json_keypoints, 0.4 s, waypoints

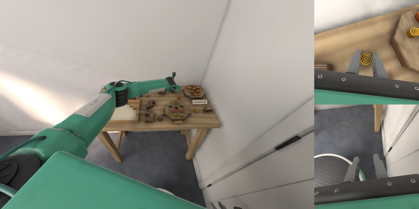R 256 -264 627, 59 26 -76, 43 -90 2, 30. L 893 112 827, 66 -12 -74, -19 -98 -1, 25. Base. Head 18 45. Camera 131 25 1417, 67 22 -71, 31 -95 0
{"right": {"points": [185.7, -295.4, 718.5, 245.8, -241.2, 626.5, 267.1, -286.1, 627.5]}, "left": {"points": [813.9, 126.5, 916.2, 888.8, 90.0, 827.0, 897.3, 133.8, 827.4]}, "base": [0.0, 0.0, 0.000], "head": [0.312, 0.790]}

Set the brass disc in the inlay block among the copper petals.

{"right": {"points": [185.5, -294.6, 718.8, 245.8, -240.6, 626.8, 267.1, -285.4, 627.8]}, "left": {"points": [806.3, 125.0, 948.9, 881.0, 90.7, 859.2, 888.6, 129.8, 859.4]}, "base": [0.2, -0.5, 0.000], "head": [0.310, 0.788]}
